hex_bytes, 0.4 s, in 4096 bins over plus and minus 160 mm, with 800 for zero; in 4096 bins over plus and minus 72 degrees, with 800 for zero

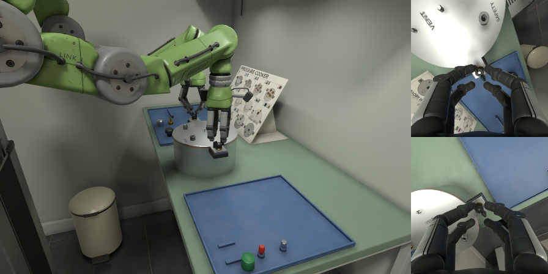R 38 299 683, 0 100 0, -22 0 -98, 16, tips 18 -16 147, 18 16 147, -18 16 147, -18 -17 147. L -47 299 941, 0 100 0, -98 0 22, 16, tips 19 16 146, 18 -16 147, -18 -16 147, -18 16 147. Base. Camera 465, 0 41 91, 100 1 0

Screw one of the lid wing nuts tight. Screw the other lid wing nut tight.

7FE7F68428027FE3F1DEE8008008008008008008008008008008008008018098477FF7FD3CEDFB800800800800800800800800800800800800800800800
